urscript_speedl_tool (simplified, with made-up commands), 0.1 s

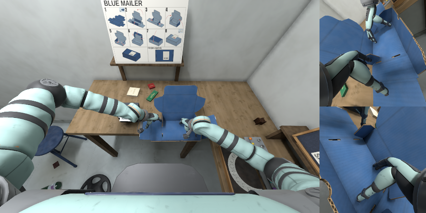R 152 641 301, 4 99 -10, -34 11 94, 81, tips 13 -11 103, 18 89 104, 3 89 105. L -34 612 322, 0 100 0, -88 0 -48, 60, tips 12 11 103, 13 -88 104, 6 -37 63. Base. Head 0 52. Camera 662, 0 80 60, 100 0 0

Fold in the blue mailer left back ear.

right: speedl(in_tool([-0.004, -0.001, 0.001, 0.00, 0.00, 0.00]), a=5)
right: rq_move(0)
right: set_thumb([0.000, 0.000, 0.000])
right: set_index([0.000, 0.000, 0.000])
right: set_middle([0.000, 0.000, 0.000])
left: speedl(in_tool([0.017, -0.097, 0.022, 0.00, 0.00, 0.00]), a=5)
left: rq_move(62)
left: set_thumb([0.000, 0.000, 0.000])
left: set_index([0.000, 0.000, 0.000])
left: set_middle([0.000, 0.000, 0.000])
set_base([0.000, 0.000, 0.00])
set_head([0.00, 0.00])
